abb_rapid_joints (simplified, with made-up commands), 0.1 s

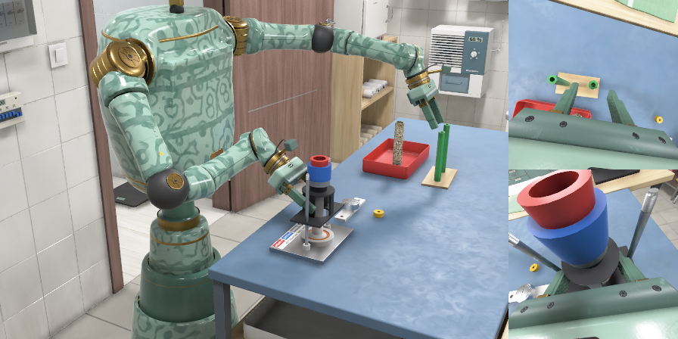R joints 42 21 -77 112 21 -107 112, 470 -44 117, 83 0 -56, 0 -100 0, 75. L joints 83 60 -86 69 99 -65 28, 607 484 193, 48 0 -88, 0 -100 0, 54. Torso joints 421. Base. Camera 1056 -1315 753, -48 80 -37, 86 51 -2
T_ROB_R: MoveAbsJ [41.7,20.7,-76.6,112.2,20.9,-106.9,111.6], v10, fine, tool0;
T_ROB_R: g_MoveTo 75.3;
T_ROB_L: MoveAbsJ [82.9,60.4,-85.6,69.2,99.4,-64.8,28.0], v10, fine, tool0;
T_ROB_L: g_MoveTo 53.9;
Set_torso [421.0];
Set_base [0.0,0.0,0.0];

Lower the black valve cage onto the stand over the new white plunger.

T_ROB_R: MoveAbsJ [40.7,20.8,-78.9,108.8,16.5,-102.5,112.6], v150, fine, tool0;
T_ROB_R: g_MoveTo 65.2;
Set_base [0.1,0.0,0.0];
